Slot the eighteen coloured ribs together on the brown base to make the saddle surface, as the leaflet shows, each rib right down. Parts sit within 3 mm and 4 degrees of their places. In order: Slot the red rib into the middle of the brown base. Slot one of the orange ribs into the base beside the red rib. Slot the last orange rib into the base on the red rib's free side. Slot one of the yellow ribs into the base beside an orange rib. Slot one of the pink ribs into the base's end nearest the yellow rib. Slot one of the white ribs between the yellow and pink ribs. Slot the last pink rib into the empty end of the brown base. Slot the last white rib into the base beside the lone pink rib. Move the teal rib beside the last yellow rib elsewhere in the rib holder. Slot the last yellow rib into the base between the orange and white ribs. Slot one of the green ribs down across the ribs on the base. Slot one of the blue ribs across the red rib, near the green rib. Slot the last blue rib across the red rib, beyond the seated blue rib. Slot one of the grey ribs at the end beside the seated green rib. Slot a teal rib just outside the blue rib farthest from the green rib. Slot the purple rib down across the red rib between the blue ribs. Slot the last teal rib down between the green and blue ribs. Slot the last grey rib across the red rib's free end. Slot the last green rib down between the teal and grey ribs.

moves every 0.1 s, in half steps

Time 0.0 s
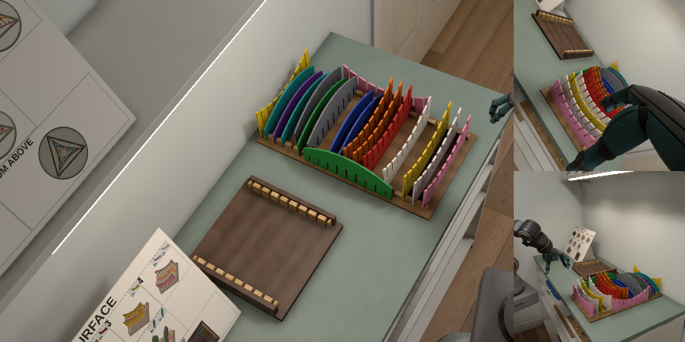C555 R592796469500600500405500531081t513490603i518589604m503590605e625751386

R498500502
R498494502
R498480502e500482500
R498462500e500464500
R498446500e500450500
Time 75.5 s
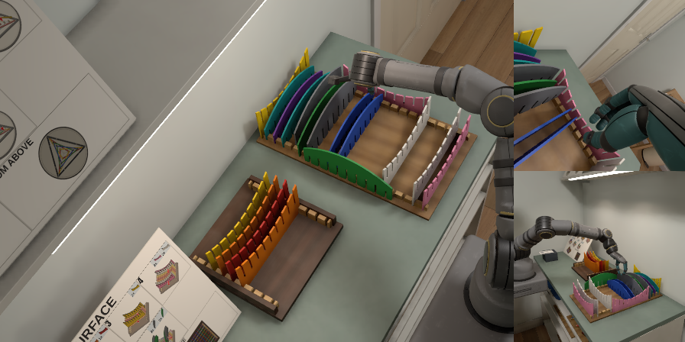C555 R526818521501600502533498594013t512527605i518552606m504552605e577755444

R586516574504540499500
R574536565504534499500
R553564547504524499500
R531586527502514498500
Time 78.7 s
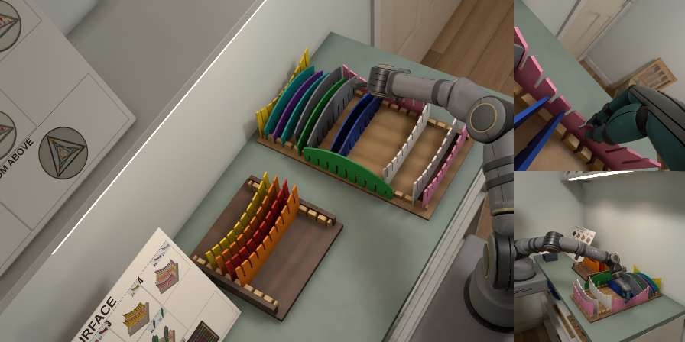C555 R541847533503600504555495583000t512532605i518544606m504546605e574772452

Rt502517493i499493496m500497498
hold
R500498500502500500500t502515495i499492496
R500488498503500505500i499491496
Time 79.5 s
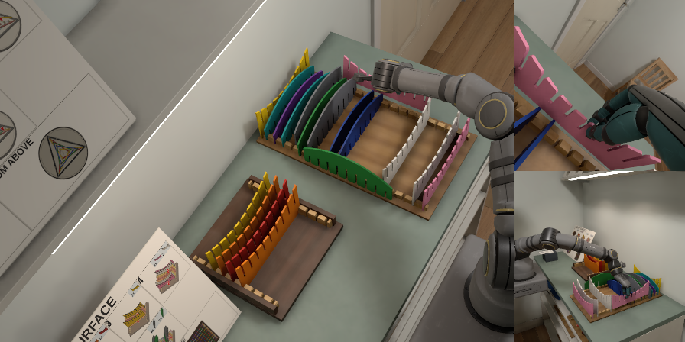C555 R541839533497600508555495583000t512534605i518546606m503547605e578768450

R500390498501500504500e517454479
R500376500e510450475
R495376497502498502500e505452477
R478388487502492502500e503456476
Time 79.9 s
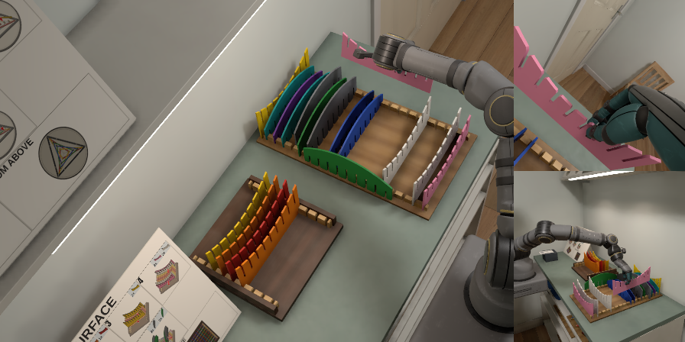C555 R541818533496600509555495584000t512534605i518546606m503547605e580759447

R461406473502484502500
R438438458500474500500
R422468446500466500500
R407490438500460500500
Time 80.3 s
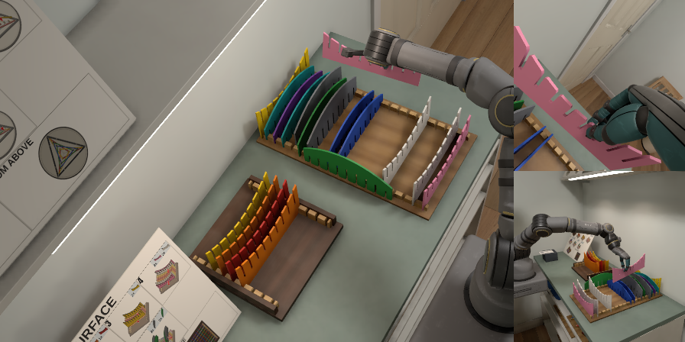C555 R530808525494599509541495591000t512534605i518546606m503547605e580752442

R402500435500458502500e496484489
R398502432500458500500e493492492
R400502433500458500500e491496496
R400502433500458500500e484496498
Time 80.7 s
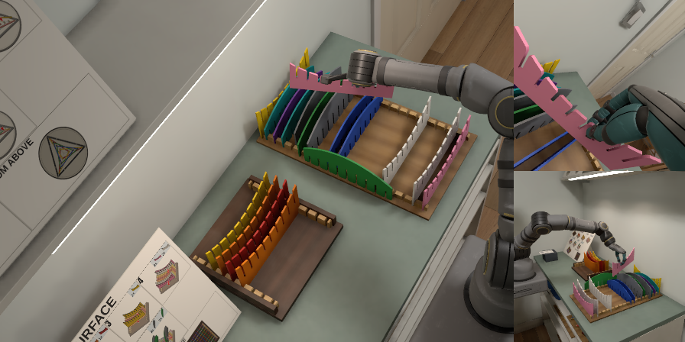C555 R512808514492599507516494599000t512534605i518546606m503547605e579750440

R400502435498458502500
R400502435498458502500
R400502433500456500500
R400500433500456500500e474508507
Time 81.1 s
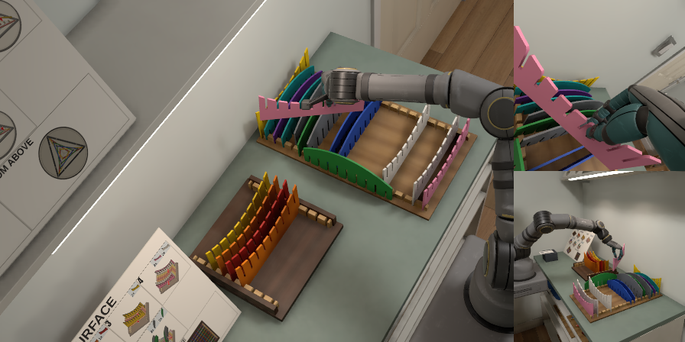C555 R495808502491599504490495599000t512534605i518546606m503547605e575749440

R398500432500456500500e471514510
R398502434500458502500e467518511
R398502434500458502500e461518510
R400502433500458502500e457520509
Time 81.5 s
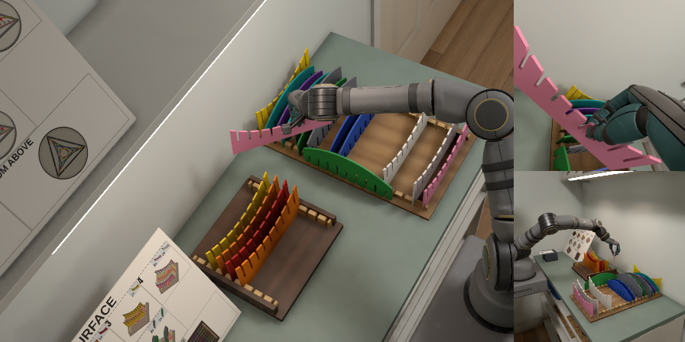C555 R477809490490599502465495593000t512534605i518546606m503547605e569752442

R400502433500458500500e453522508
R400502433500458500500
R400500435500456500500
R400502433500456502500
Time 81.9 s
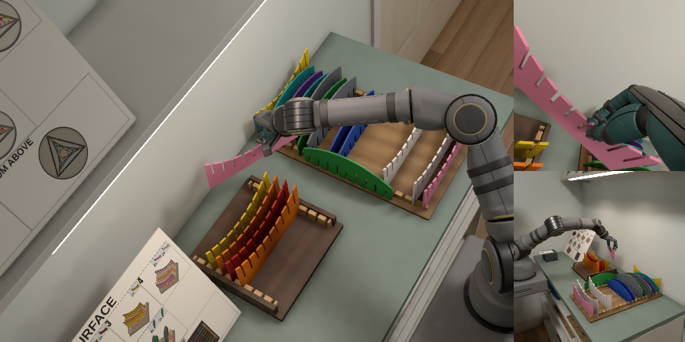C555 R459809478490600499442495581000t512534605i518546606m503547605e559756443

R402502435500458502500
R411502441500462502500e439536497
R421502448500466502500e443538498
R434504457500472502500
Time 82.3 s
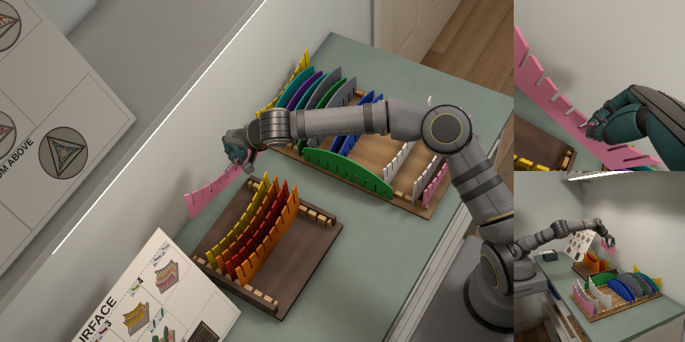C555 R444810467490599496425495566000t512534605i518546606m503547605e549762442

R447508464500478500500
R459516472500484500500
R471522481500488500500
R486518491
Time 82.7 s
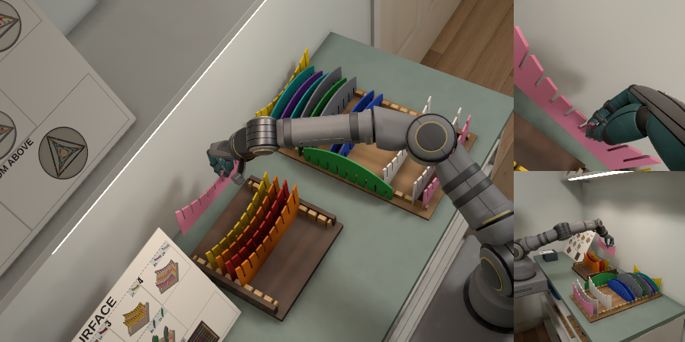C555 R437813462491600495419495558000t512534605i518546606m503547605e542766441

R495510497500496502500
hold
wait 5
R502498500
hold
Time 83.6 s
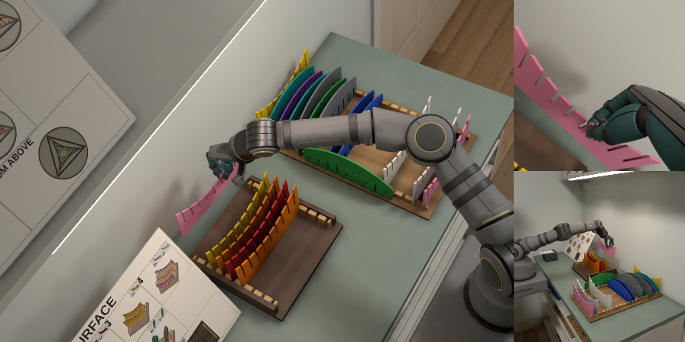C555 R437813462490599495418495557000t512534605i518546606m503547605e542767441

hold
hold
R502514500505500497500
R502530500509500496500
R500548498509500496500t501513494
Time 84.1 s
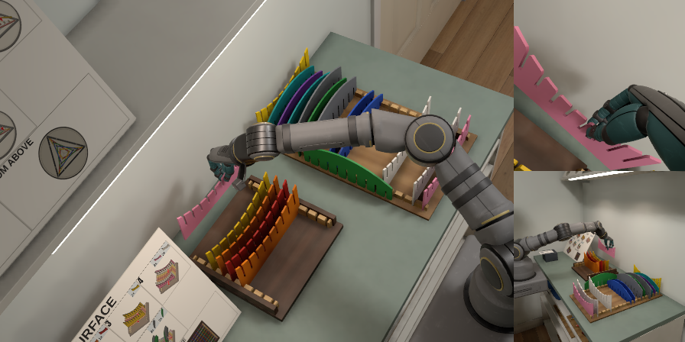C555 R437817462492600498418494557000t512534605i518546606m503547605e542767441

R500558498507500497500
R500572498504500499500e494526507
R502580500
R502574500
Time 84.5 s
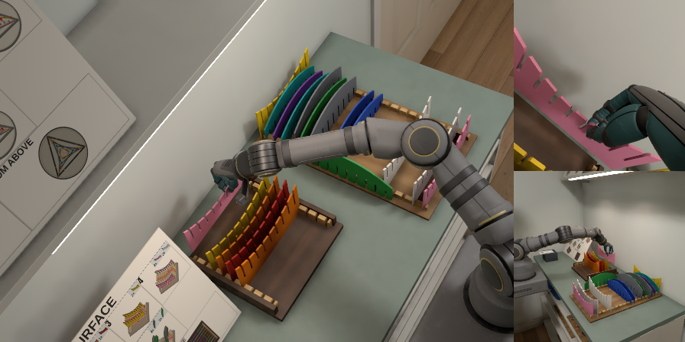C555 R437829462493600501418494557000t512534604i518545606m503547605e541771442

R502560500
R500536500
hold
hold
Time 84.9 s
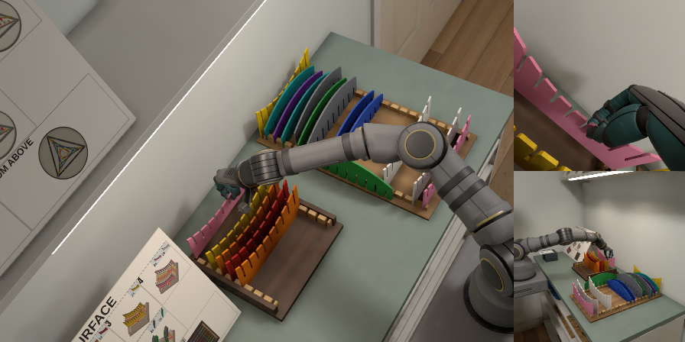C555 R437836462493600501418494557000t512534604i518545606m503547605e540773442

hold
hold
R502498500500502502500
R502498500501504506500
hold
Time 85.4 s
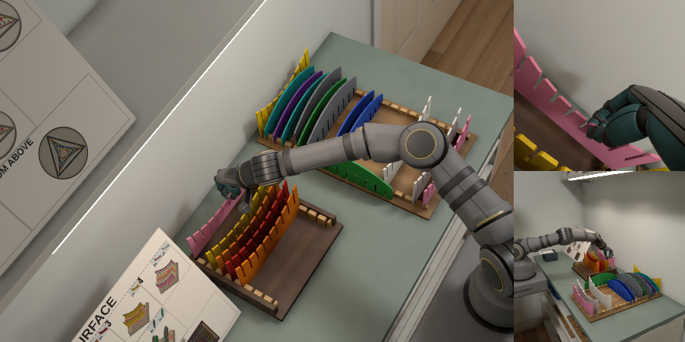C555 R437836462491600501419492558000t512534604i518545606m503547605e540773442

R500500498
R500504500
R500508500
R500510500
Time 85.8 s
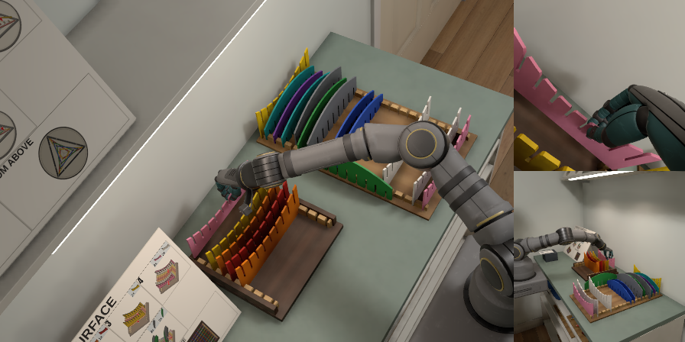C555 R437837462490599501419491558000t512534604i518545606m503547605e540773442

R500510500
R502508500
R502508502498502502500
R503506505
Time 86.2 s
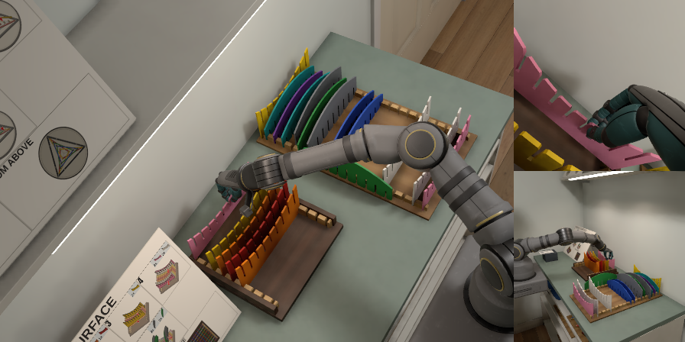C555 R437838462490599501420491559000t512534604i518545606m503547605e540774442

R503504505500500500500
R503502503502500498500t502513496m500496498
R500504500505500497500
R498504500505500497500
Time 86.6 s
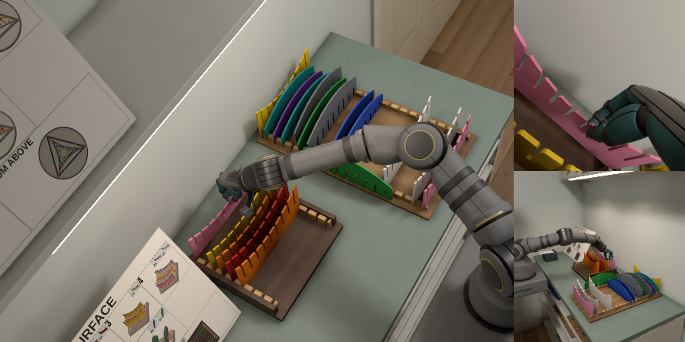C555 R437839462491600502419491559000t512534605i518545606m503546605e540774442

R498504500505500497500
R500502500
R502502498
R502502498
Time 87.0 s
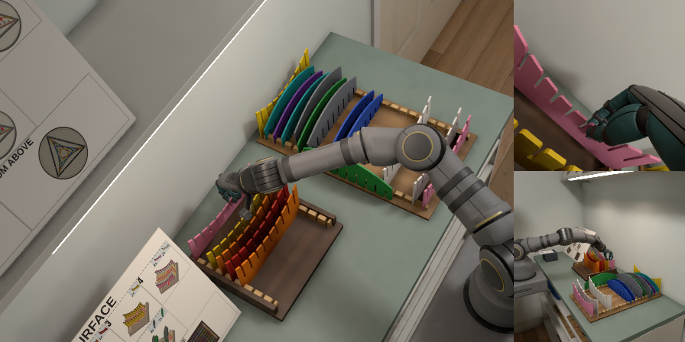C555 R437840462492600504419491559000t512534605i518545606m503547605e539774442

R500502500
hold
hold
hold
R502500500
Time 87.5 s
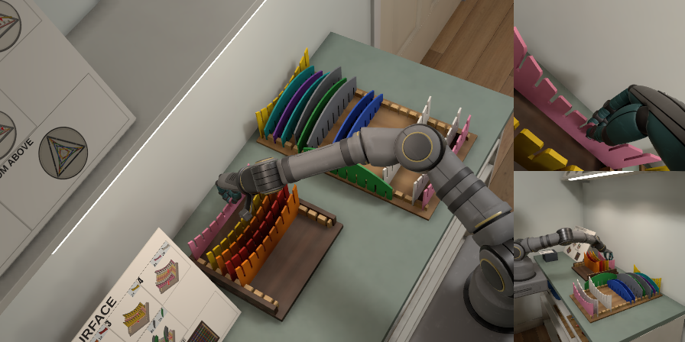C555 R437840462492600504419491559000t512534605i518545606m503547605e539774441

R502504500
R500510500
R500512500
R500514500
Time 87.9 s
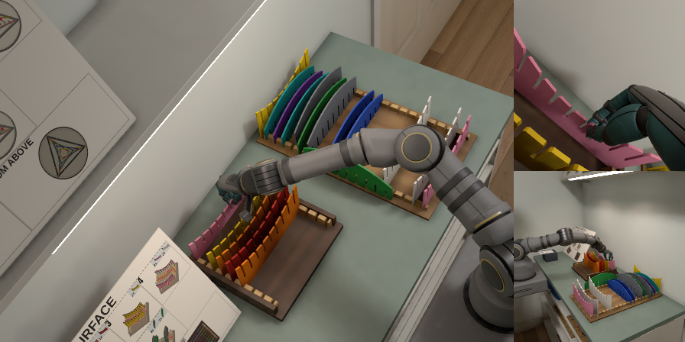C555 R437842462492600504419491559000t512534605i518545606m503547605e539774441

R502512500
R502512500e499512504
R500512500
R500512502t502510497i500493498m500497499
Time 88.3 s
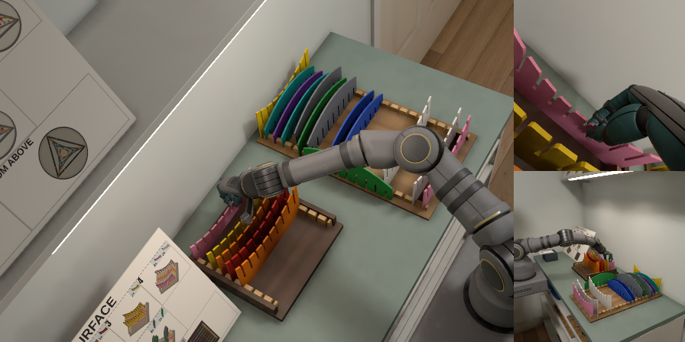C555 R437844462492600504419491559000t512534605i518545606m503547605e538776442

R500508502t501503499i500498499m500499500
Rt500499500i500501500m500501500
Rt500499500m500501500
Rt500498500i500502500m500502500
Rt500498500i500502500m500503500
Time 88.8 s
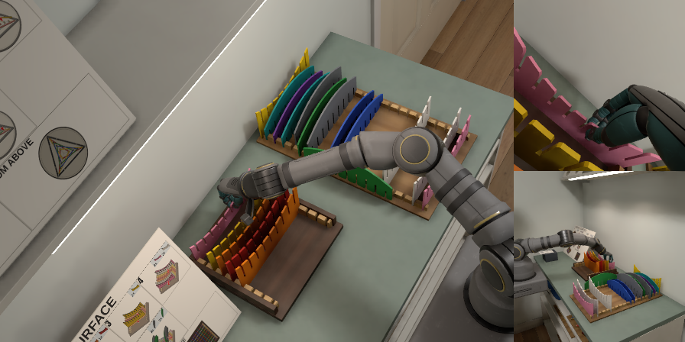C555 R437845462492600504419491559003t512532605i518547606m503548605e538777442

Rt500493500i500505500m500506500
Rt500495500m500504500
Rm500501500
hold
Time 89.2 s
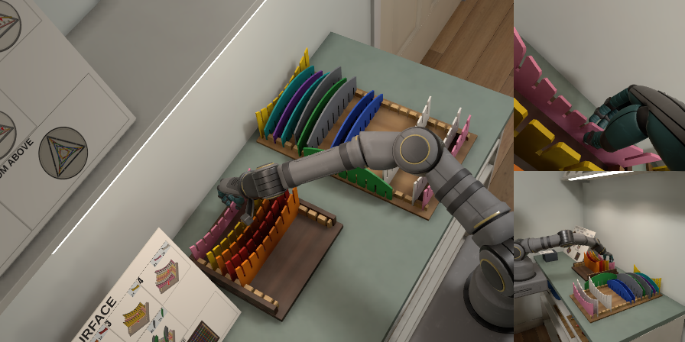C555 R437845462492600504419491559013t512526605i518552606m503552605e538777442

Rt501500500
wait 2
Re495490495
R500500498t500500499e487470483
Re478454471
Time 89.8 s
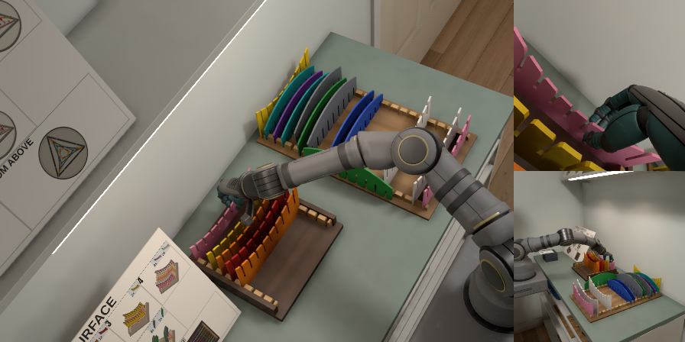C555 R437845462492600504419491558013t513527605i518552606m503552605e537775441

R502498500e474448461
R502498502e473450457
Re471458455
Re471464455
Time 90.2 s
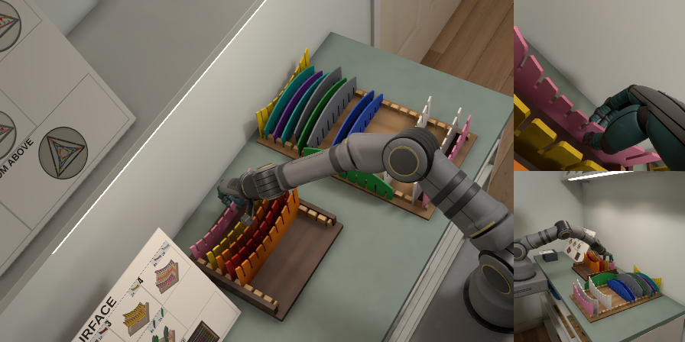C555 R437845462492600504419491558013t513526604i518552606m503552605e533766434

Re473470455
Re478478462
R502498502
hold
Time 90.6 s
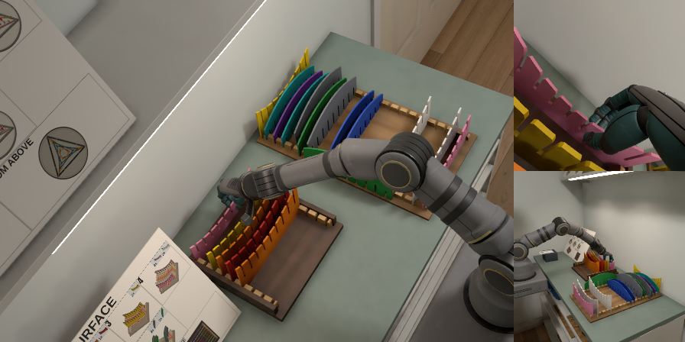C555 R437845462492600504419491558013t513526604i518552606m503552605e529762427

hold
hold
hold
R500482500
R502460500
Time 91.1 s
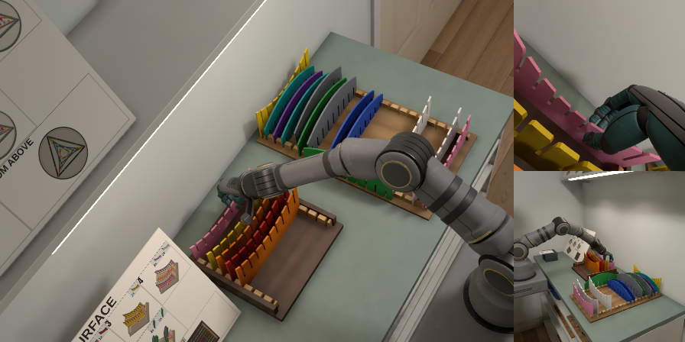C555 R437844462492600504419491558013t513526604i518552606m503552605e529762427

R502430500
R502408500
R506398501
R516398502
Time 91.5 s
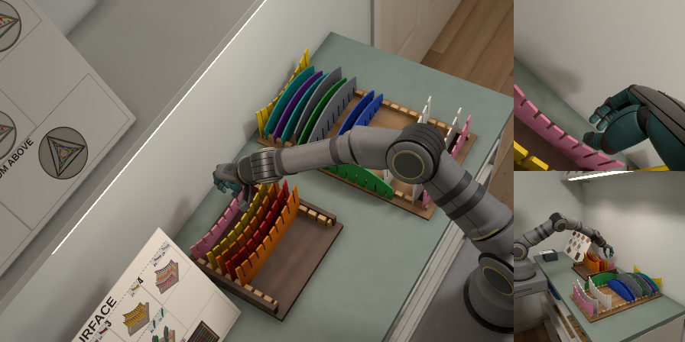C555 R437828462492600504419491559013t513526604i518552606m503552605e534756427

R540416505
R566438508
R595464513498498498500
R613484515
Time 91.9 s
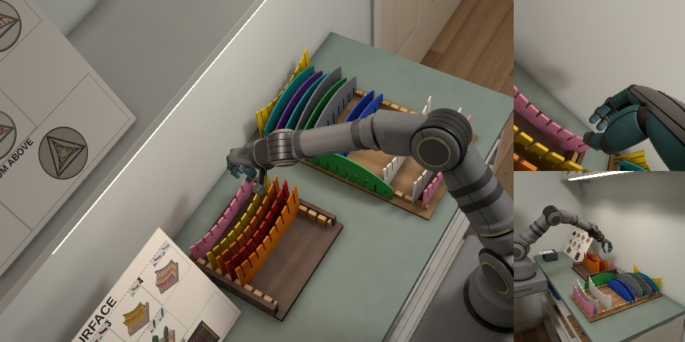C555 R449818464492600504419491558013t513526604i518552606m503552605e543746426

R626496516
R632500515
R634502515498498498500
R634502515
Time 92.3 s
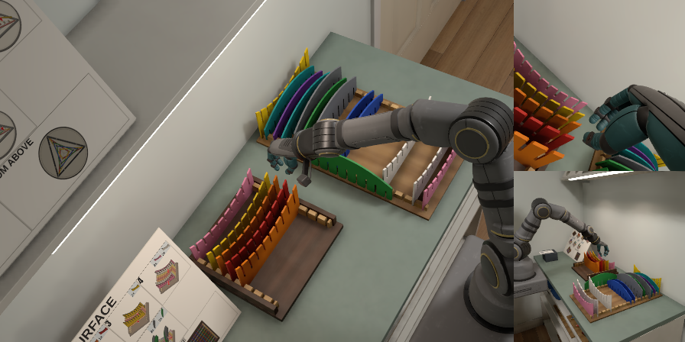C555 R472818467492600504419491557013t513526604i518552606m503552605e558736422

R634502515
R634502515498498498500e600482485
R633502517e607492491
R633500517498498498500e614502493
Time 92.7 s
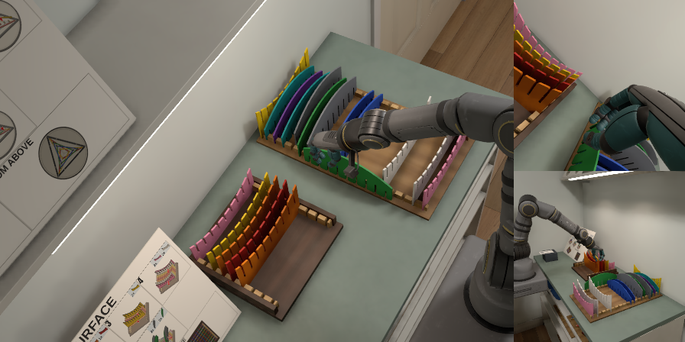C555 R496818469493600504418492557013t513526604i518552606m503552605e575732419

R631500517e619512490
R631498517498498498500e624524485
R631498517e628534479
R633498517e629544473
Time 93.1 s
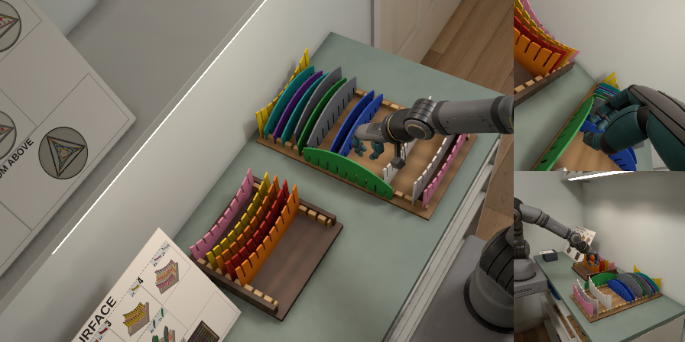C555 R519818472494600503417494556013t513526604i518552606m503552605e596735417

R633498517498498498500e624554466
R631500517e615560460
R623506517e599564458
R613516515e582560461
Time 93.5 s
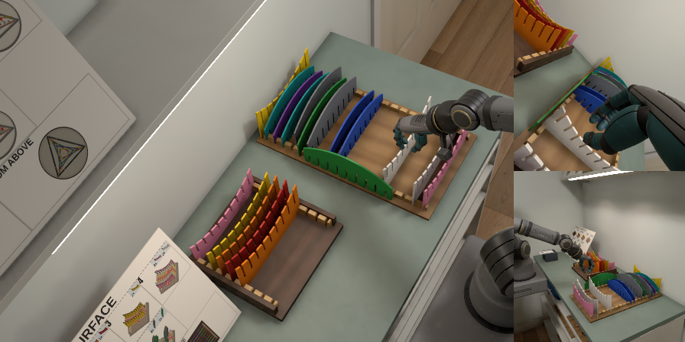C555 R541819475495600503417494555013t513526604i518552606m503552605e616744410

R590544512e556550478
R564568508500500498500e533538497
R534574505
R514562503
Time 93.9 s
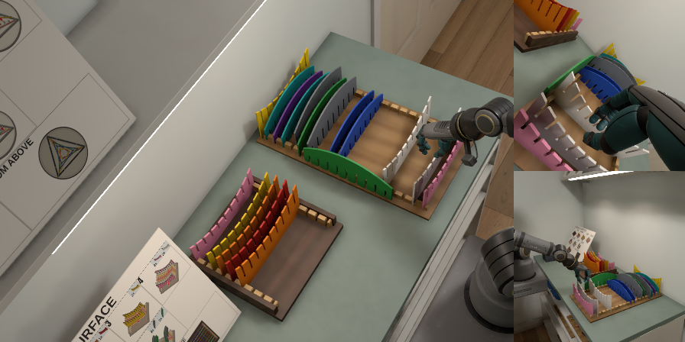C555 R552829476495600503417494555013t513526604i518552606m503552605e624752408

R503538503
hold
hold
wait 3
R496500501
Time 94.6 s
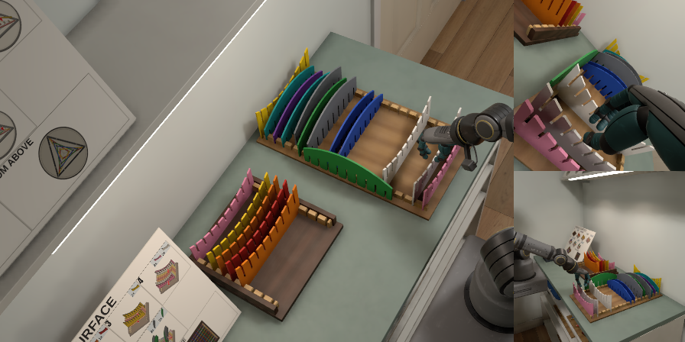C555 R553833476496600503417495555013t513526604i518552606m503552605e624753410

hold
R496500501
hold
hold
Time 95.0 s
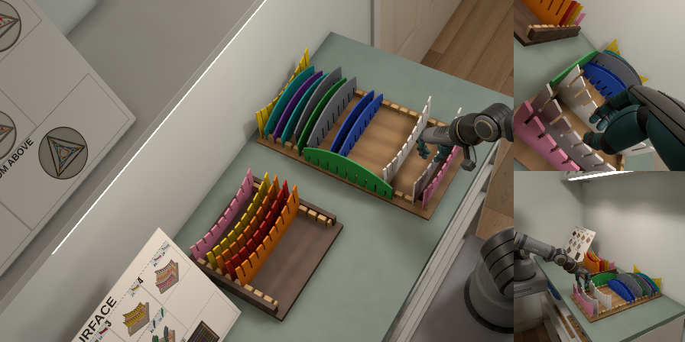C555 R552833477496600503417495555013t513526604i518552606m503552605e624753411

R496514499
R494530499
R494544499
R496548499
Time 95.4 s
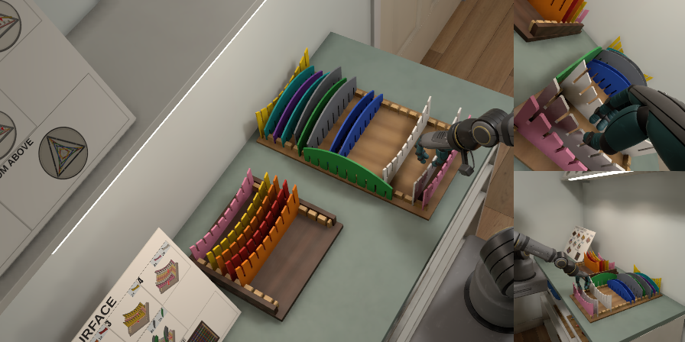C555 R551838476496600503417495555013t513526604i518552606m503552605e623753413

R498542500
R500532500
hold
R500508500
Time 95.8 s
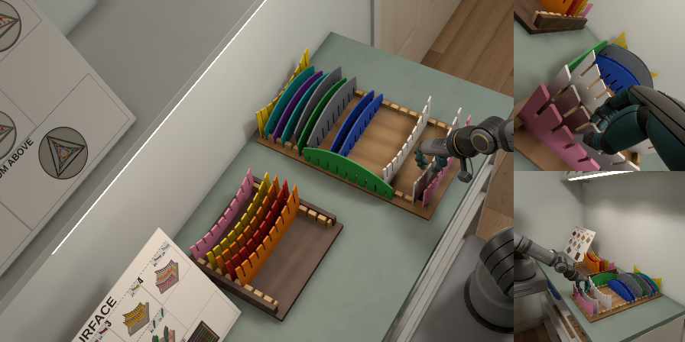C555 R552843476496600503417495555013t513526604i518552606m503552605e621753416

hold
Rt500502500i500495499m501497500
Rt500504500i500493499m501495500
Ri500494500m500495500
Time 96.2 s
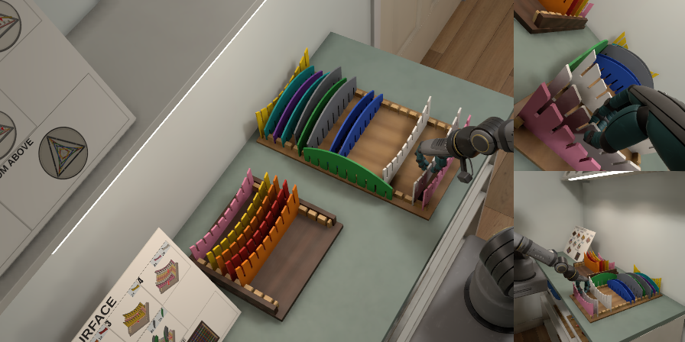C555 R552843476496600503417495555006t513529604i518547605m504549605e621753416

Rt500504500i500495500m500495500
Rt500503500i500495500m500495500
Rt500504501m500495500
Rt500503499i499497498m500499499
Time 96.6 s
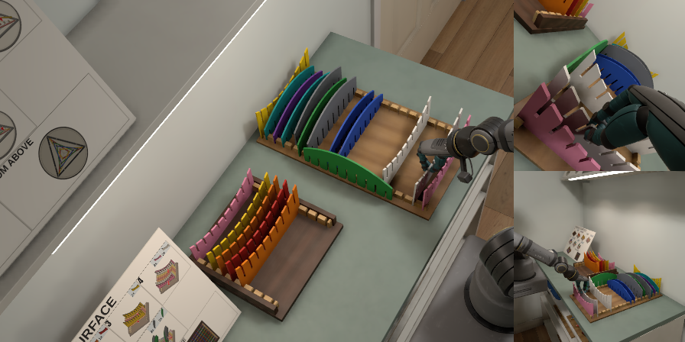C555 R552843476496600503417495555001t513530605i518544606m503544606e621753416

Rt501508497i499495497m500499498
Rt502512494i499493496m500498497
Rt501512495
Rt501511496i499492497m500496499
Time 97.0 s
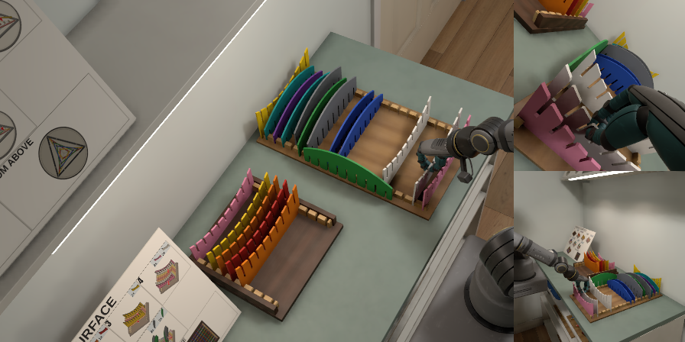C555 R552843476496600503417495555000t513532604i518544605m503545604e621753416

hold
hold
hold
R498490502503500497500
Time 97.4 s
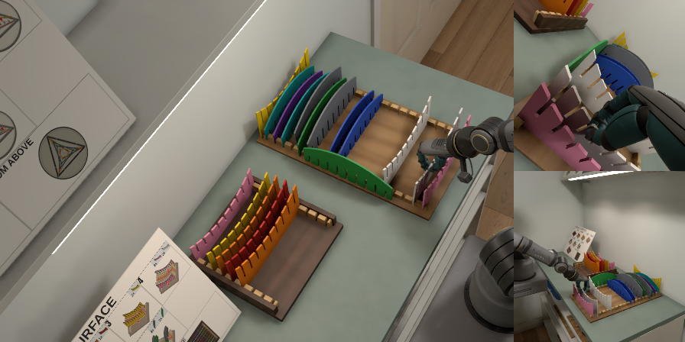C555 R552843476496600503417495555000t512532604i517543605m503544605e621753416

R498478500508500493500
R496462499512500492500
R497446497512500492500
R498422500
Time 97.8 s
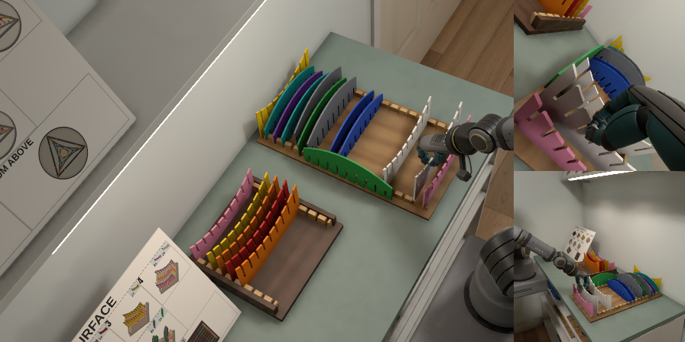C555 R551836476500600510417495555000t512532604i517543605m503544605e618747413

R498398500505500497500
R500382500502500498500
R496376499502500498500
R480384496502500498500e506496462
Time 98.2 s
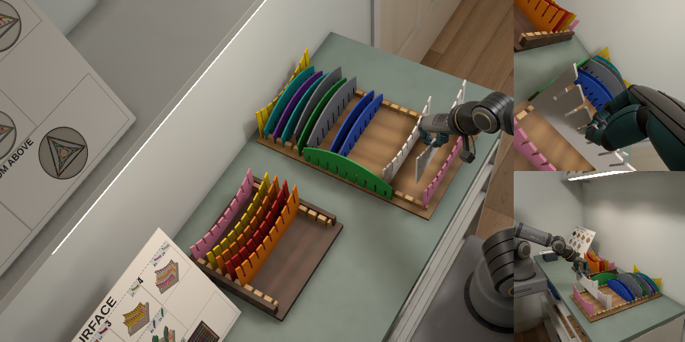C555 R551816476501599512417495555000t512532604i517543605m503544605e620745402

R459400491
R430432482500500498500
R407462477
R386486471
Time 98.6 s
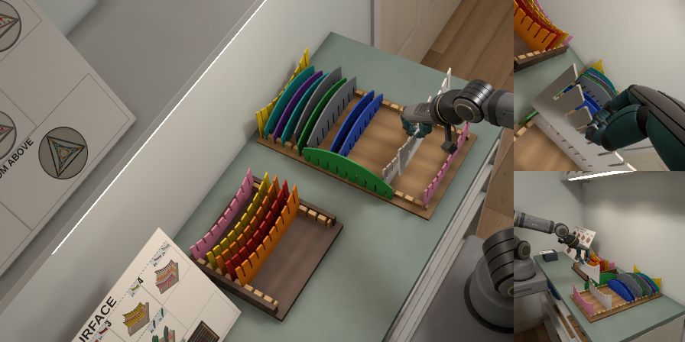C555 R539805473503599512417496555000t512532604i517543605m503544605e616740401

R376496466
R370502465
R370502465
R369504465
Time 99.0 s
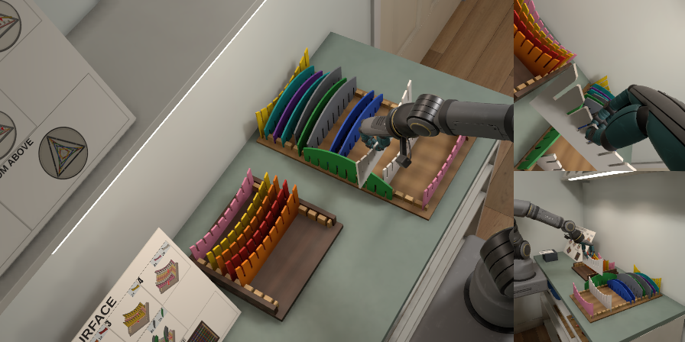C555 R517805466503599512417496555000t512532604i517543605m503544605e599731404

R372502466
R390502471
R409502478
R424500481
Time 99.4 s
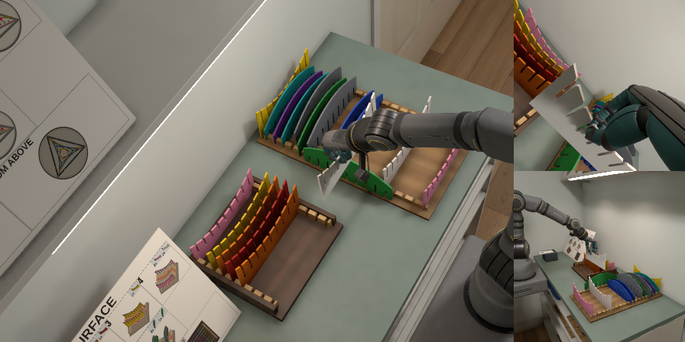C555 R498805461503599512417496555000t512532604i517543605m503544605e580726403

R428498482502502502500
R426498482e454504514
R422498481
R416502479
